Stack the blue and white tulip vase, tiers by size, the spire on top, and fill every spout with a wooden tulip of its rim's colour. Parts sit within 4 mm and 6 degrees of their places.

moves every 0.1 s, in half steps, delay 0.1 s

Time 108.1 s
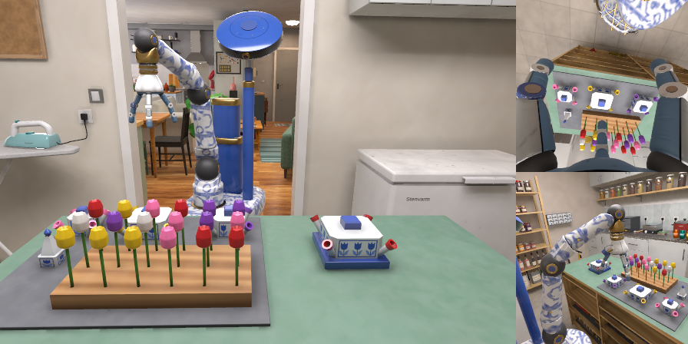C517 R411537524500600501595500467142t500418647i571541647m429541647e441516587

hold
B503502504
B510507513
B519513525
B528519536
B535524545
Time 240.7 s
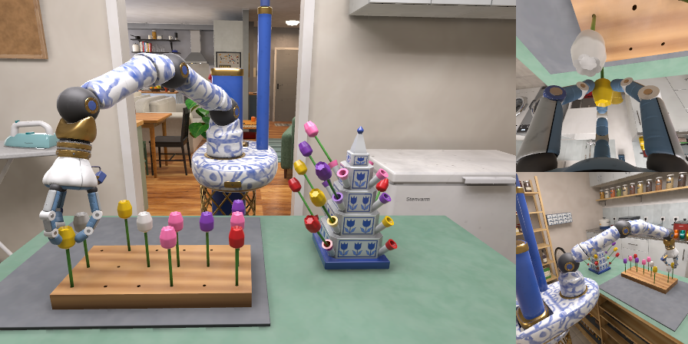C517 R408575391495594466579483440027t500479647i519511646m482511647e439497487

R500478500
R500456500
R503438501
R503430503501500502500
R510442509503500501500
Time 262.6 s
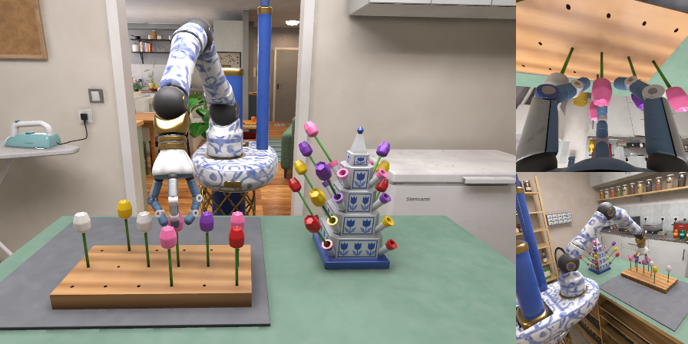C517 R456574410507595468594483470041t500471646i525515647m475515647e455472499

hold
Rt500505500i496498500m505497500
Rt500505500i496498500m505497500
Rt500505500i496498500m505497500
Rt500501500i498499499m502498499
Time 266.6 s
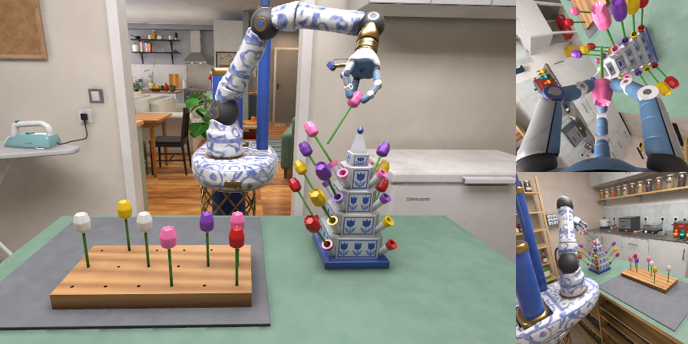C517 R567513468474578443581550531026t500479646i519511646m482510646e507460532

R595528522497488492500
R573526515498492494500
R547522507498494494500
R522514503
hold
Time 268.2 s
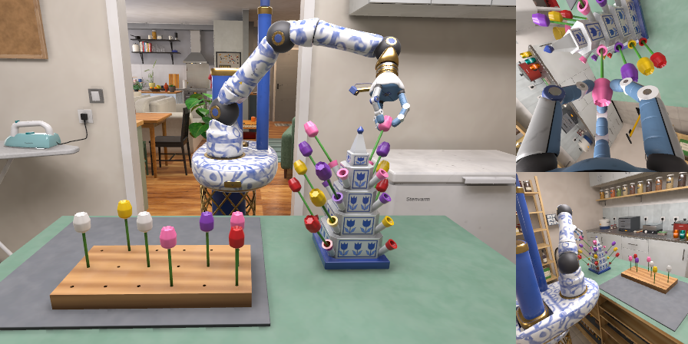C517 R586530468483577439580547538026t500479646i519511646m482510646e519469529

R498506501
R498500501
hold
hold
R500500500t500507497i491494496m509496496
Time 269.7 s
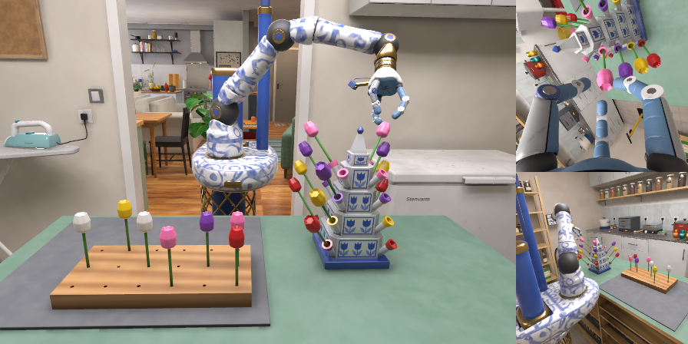C517 R585523473483576437580548536040t500472646i524514647m476514647e517467533

R409462464506504487500t500498500i502501500m498501500
R403466460507504485500
R400472457509506482500
R397482455509506482500
R397492454509506482500
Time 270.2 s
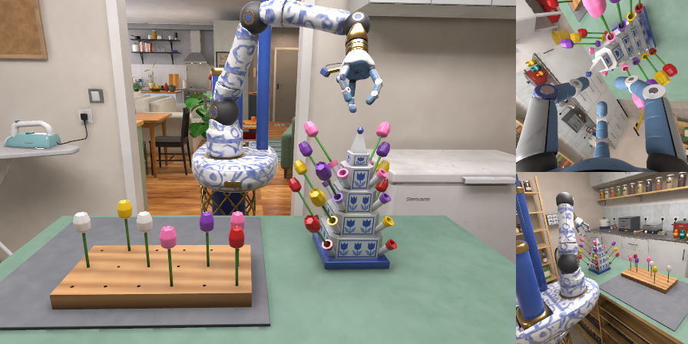C517 R561514464491581442587535536044t500470646i526515647m474515647e494454537

R399502453509506482500
R402512452507506483500
R404522451507506485500
R404530451507504485500
R409538451507504485500
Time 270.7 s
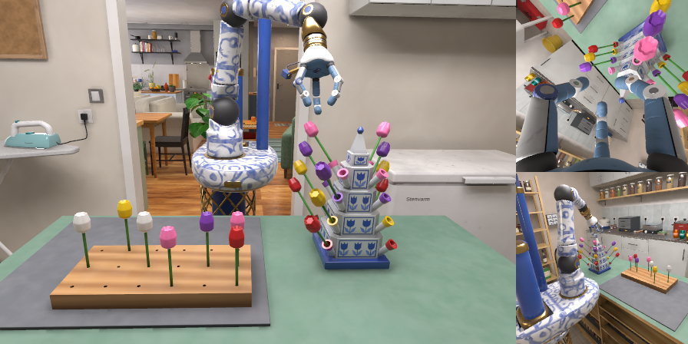C517 R534516451502585448593517533045t500470646i526515647m474515647e479449544

R413544450507504485500
R416548449506504487500
R416552449507504489500
R418554448505504490500
R418554448505504490500
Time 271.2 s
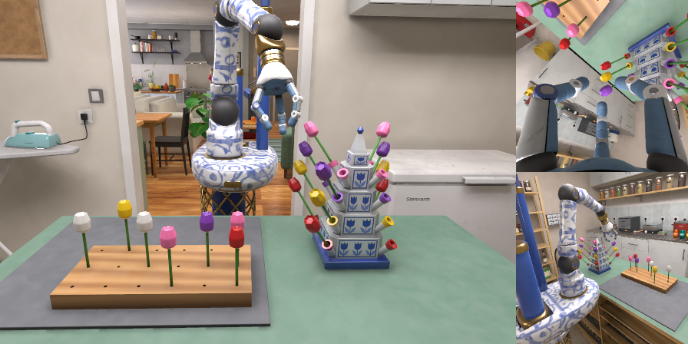C517 R511529438512588454595502530045t500470646i526515647m474515647e475449539

R420554448503504490500
R421554445504504492500
R421554445504504492500
R421552443504502492500
R421550443502502493500
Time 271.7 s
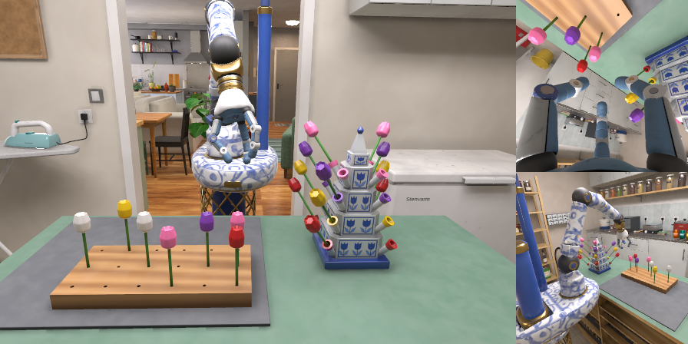C517 R489544423519588457596493526045t500470646i526515647m474515647e469454524

R421548443502502495500
R421548443502502495500e463544437
R420546441502504495500
R421544439501504496500
R426542441501502496500
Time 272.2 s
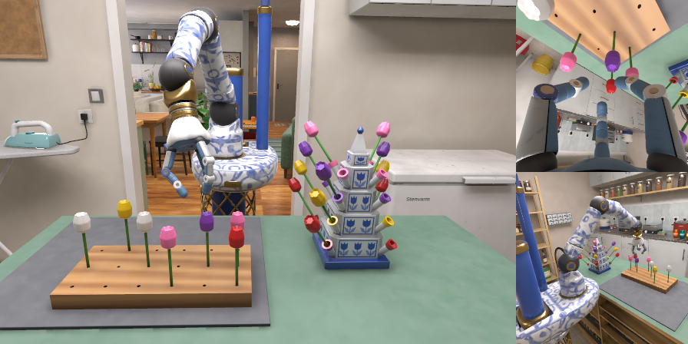C517 R467558407523589460596486524045t500470646i526515647m474515647e458466506

R445536453
R467526467499502498500
R486512484
hold
R500498500
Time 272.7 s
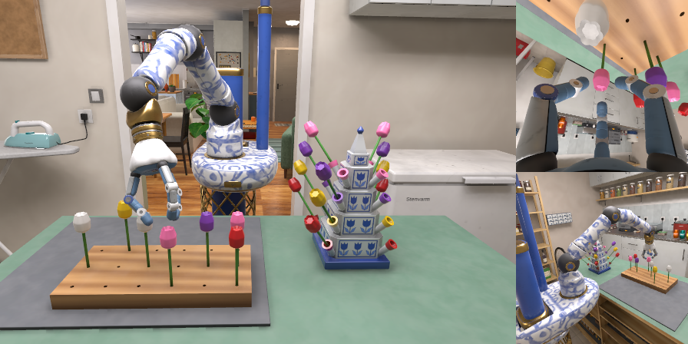C517 R454566397525588460596483523045t500470646i526515647m474515647e450478495

hold
hold
hold
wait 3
R506516494
R510532486
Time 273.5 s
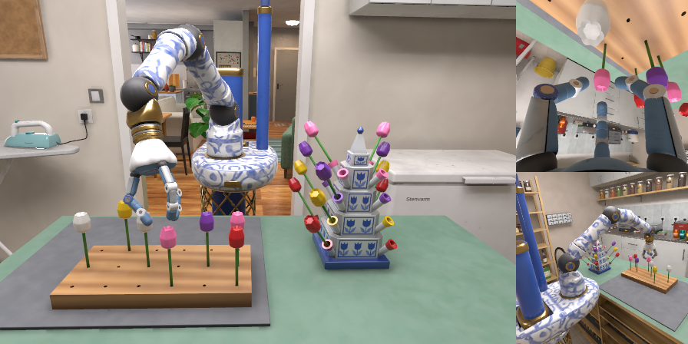C517 R454566396525588460596483522045t500470646i526515647m474515647e450478496

R512540481
R511538483
R506522492
R501506497
hold
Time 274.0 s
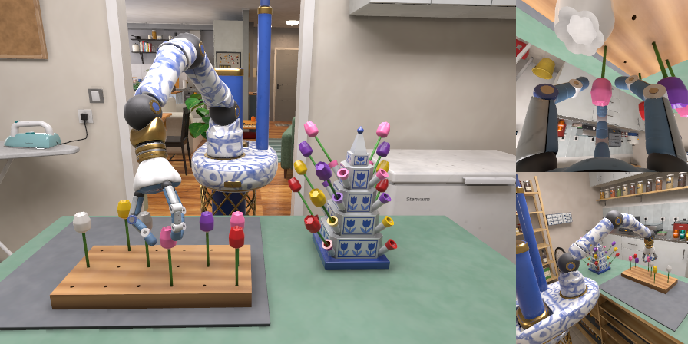C517 R456575393525588460596483523045t500470646i526515647m474515647e450484491

Rt500502500i497498500m503498500
Rt500505500i495497500m505497500
Rm505497500
Rt500505500i495497500m505497500
Rt500505500i495497500m505497500
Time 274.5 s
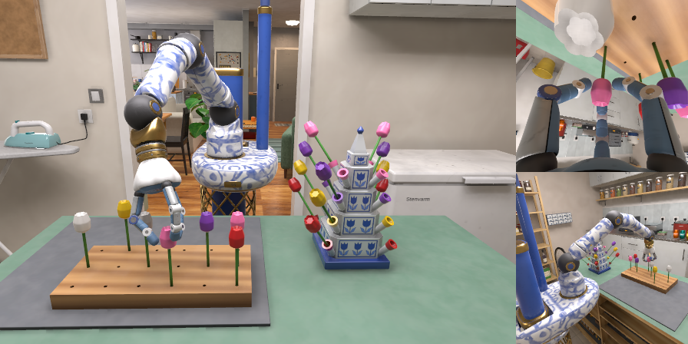C517 R456575393525588460596483522035t500474646i522513647m478513647e450484491

Rt500505500i495497500m505497500
Rt500502500i495497499m503498499
Rt500502499i495498498m505497498
Rt500506497i492495495m509495495
Rt500509496i489494494m512493494
R500496500
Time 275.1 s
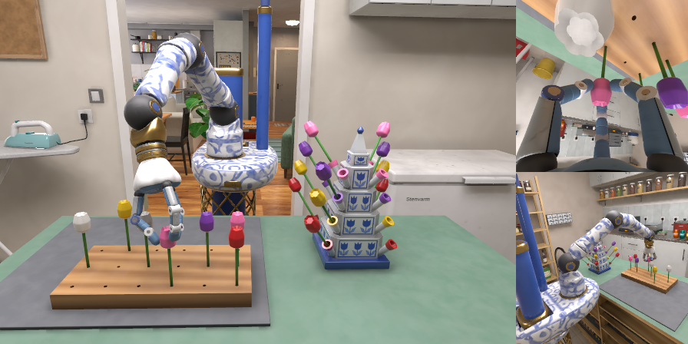C517 R456575393525588460596483522028t500477647i518510647m481510647e450484491

R500480500
R500458500
R501434502
R503418501
R511418502501498497500
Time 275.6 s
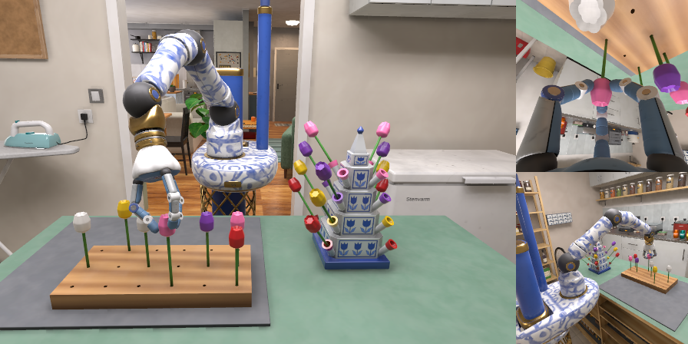C517 R456566393525588460596483522027t500478646i518510646m482510647e451480493

R525424504503498497500
R543424508509500495500
R558420514514500493500
R567422521518498490500
R569424527522498484500
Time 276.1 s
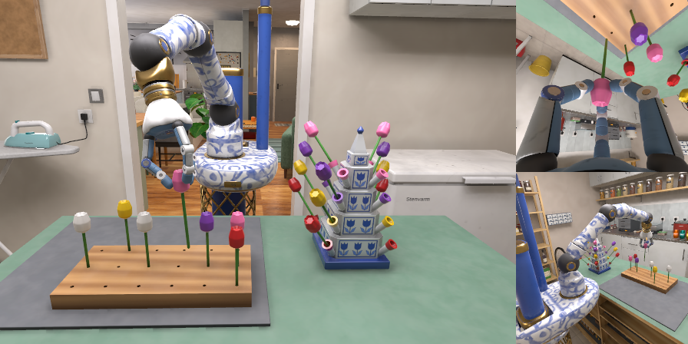C517 R465544395528589465595479522027t500478646i518510646m482510646e456475497

R570428531525500481500
R573436534529502479500
R580446535531504479500
R588456533528504477500
R595466528524504479500
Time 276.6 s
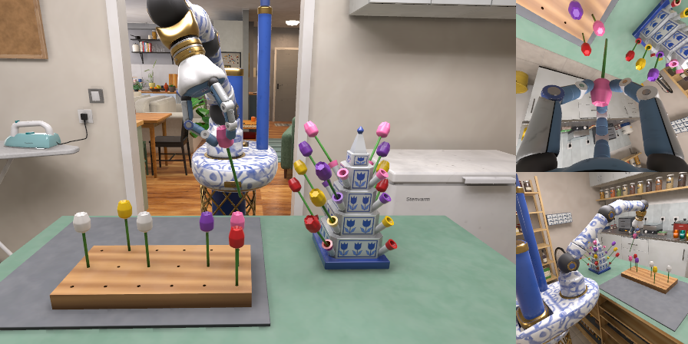C517 R486526404543589486590459513027t500478646i518510646m482510646e461477494

R599476522523504481500
R602484519520504484500
R605492514516504486500
R604496512511504488500
R597502510509504490500
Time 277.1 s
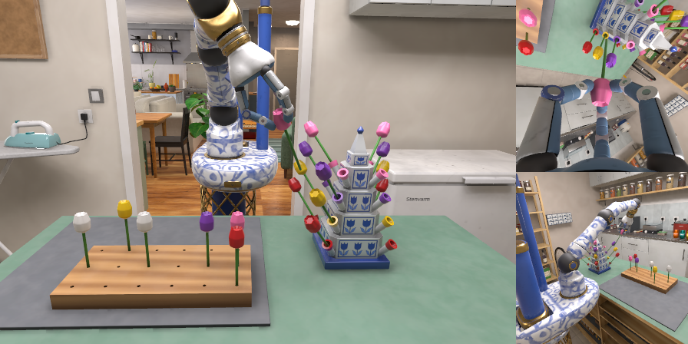C517 R513519410556583500583444499027t500478646i518510646m482510646e470482489

R575506510506504494500
R551510506i490493495
R525506504501500497500
hold
hold
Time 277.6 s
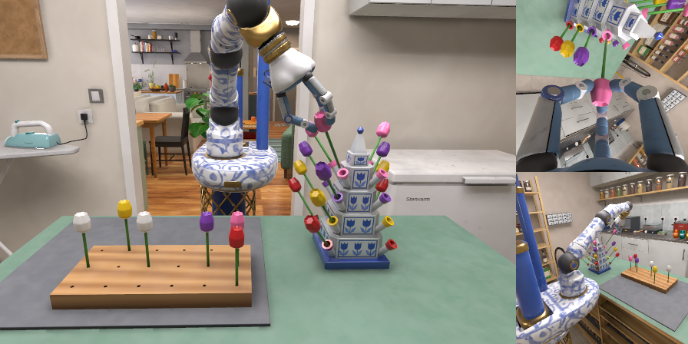C517 R531521412560580503580440495027t500478646i518510646m482510646e477484489

hold
R509512507
R517526513
R519532517e507480513
R517536517502498499500e507486513
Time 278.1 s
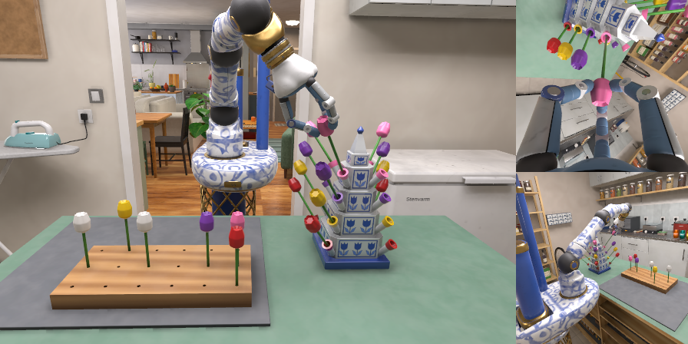C517 R533524413560580503580440495027t500478646i518510646m482510646e477482490

R513538512505500496500e501494504
R507534508506500494500
R502520506505500496500
R501506502
hold
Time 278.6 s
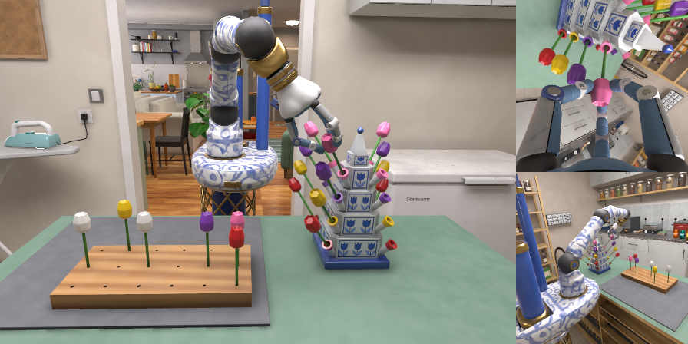C517 R536532416563578506578438493027t500478646i518510646m482510646e477480491

hold
hold
Rt500509496m510493495
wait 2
Rt500505498i495497498m505496498
R500502500t500500501i500499500m501500500
Rt500499500i501500500m499501500
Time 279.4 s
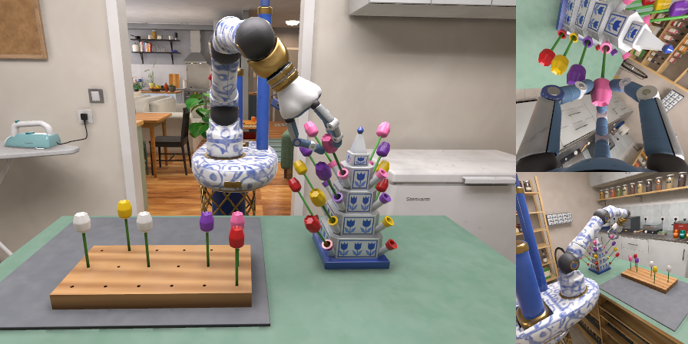C517 R537533416563578506578438492027t500477646i519510646m482510647e477480491

Rt500499500i501501500m499501500
Rt500498500i502501500m498501500
R498498501t500497500i502501500m498501500
R487484500t500493500i507504500m493504500
R476470498t500495500i506504500
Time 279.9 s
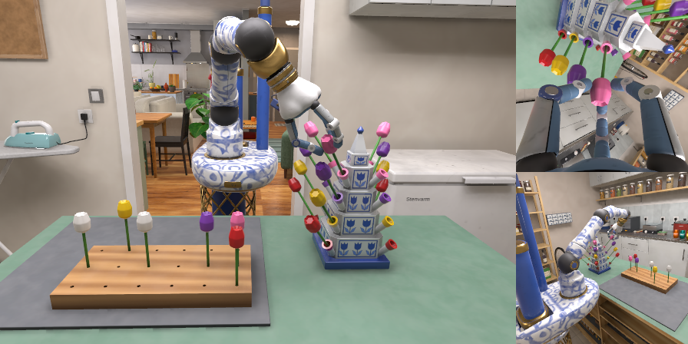C517 R536532416563578507578438492034t500474647i521511647m479512647e477480491

R469462496
R465464496t500499500
R449480494499502503500
R434500493495502504500
R418514491494502506500
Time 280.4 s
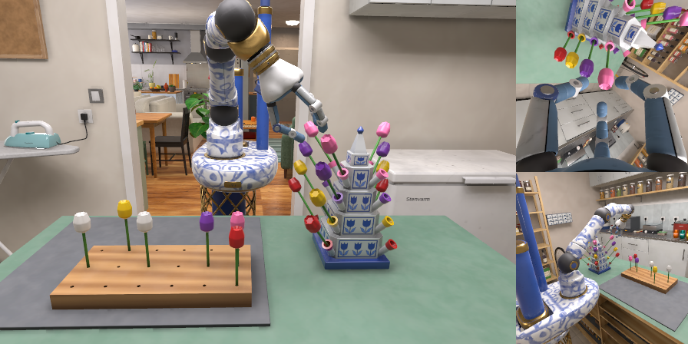C517 R525525415562579505579439492046t500469647i527515647m473515647e473479492

R405520489493504509500
R400522486491506510500
R398524487491506512500
R401526488491506512500
R402526488489506512500
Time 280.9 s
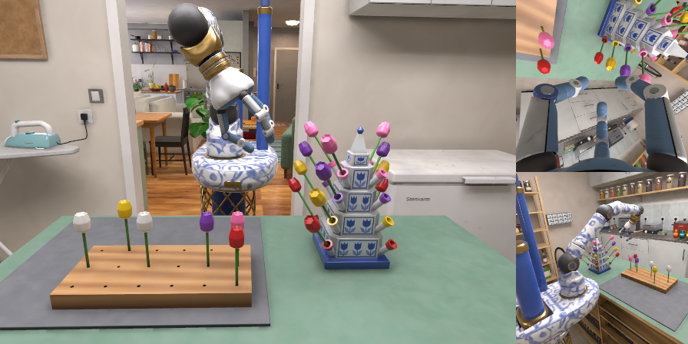C517 R499531412555583496583445493046t500469647i527515647m473515647e464475495

R401526488489506512500
R401526488489506512500
R401526488488506515500
R401526488488506515500
R403528490486508515500
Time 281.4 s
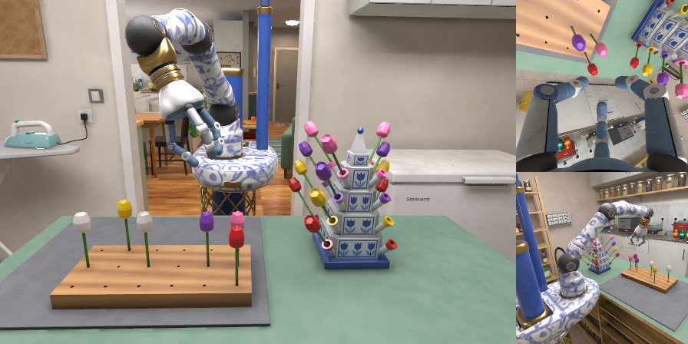C517 R471539408545588484589454494046t500469647i527515647m473515647e455473498

R403530490484508516500
R404528491483510519500
R402528492482510521500e490490514
R402526492484510520500
R404526491487508517500
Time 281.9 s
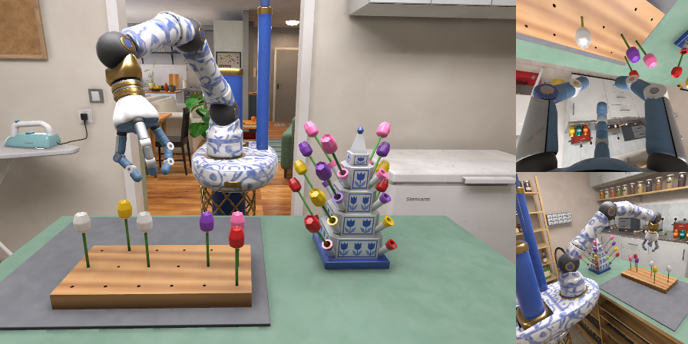C517 R444547405528591468594468493046t500469647i527515647m473515647e449472501

R403526490491504512500
R405526489494504506500
R427520492497502503500
R452512496
R476506498
